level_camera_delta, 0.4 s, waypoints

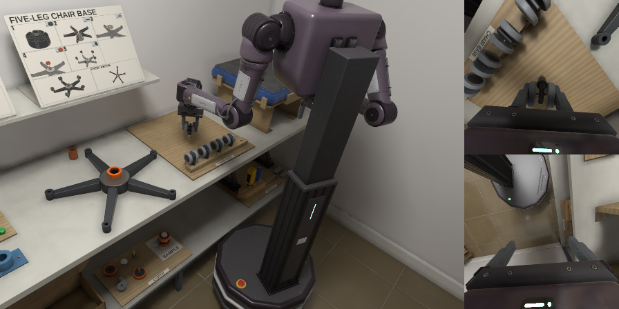R 483 786 1435, 0 100 0, -66 0 75, 110. L -86 846 1357, 1 100 1, -100 1 4, 46. Base. Camera 961, 8 58 81, 99 -13 0

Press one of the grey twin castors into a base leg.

R500500500 L400512439499536502490 B500500500
